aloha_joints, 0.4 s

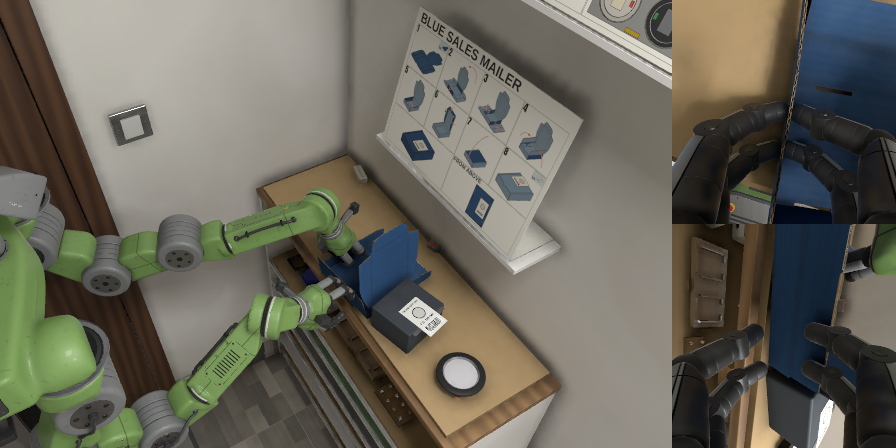R joints -1 -27 81 76 40 -94 17, 612 -141 935, 77 22 -60, 58 16 80, 33, tips 19 -24 147, 18 25 147, -18 23 147, -18 -23 147. L joints -23 47 47 14 21 -111 162, 716 -1 899, 37 13 -92, 28 -96 -3, 0, tips 19 11 139, 18 -3 142, -18 -8 140, -18 5 141. Torso joints 548. Base. Camera 189 -841 2050, 35 59 -73, 86 -51 0
[-0.403, 0.824, 0.828, 0.243, 0.362, -1.941, 2.835, 0.00, 0.019, 0.011, 0.139, 0.018, -0.003, 0.142, -0.018, -0.008, 0.140, -0.018, 0.005, 0.141, -0.010, -0.471, 1.420, 1.332, 0.706, -1.643, 0.289, 0.26, 0.019, -0.024, 0.147, 0.018, 0.025, 0.147, -0.018, 0.023, 0.147, -0.018, -0.023, 0.147, 0.548, 0.000, 0.000, 0.000]

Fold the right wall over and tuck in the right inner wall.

[-0.411, 0.792, 0.855, 0.272, 0.379, -1.984, 2.864, 0.00, 0.019, 0.007, 0.137, 0.018, 0.009, 0.136, -0.018, 0.001, 0.135, -0.018, -0.008, 0.134, 0.006, -0.532, 1.414, 1.388, 0.706, -1.569, 0.239, 0.25, 0.019, -0.024, 0.147, 0.018, 0.023, 0.147, -0.018, 0.024, 0.147, -0.018, -0.023, 0.146, 0.545, 0.000, 0.000, 0.000]
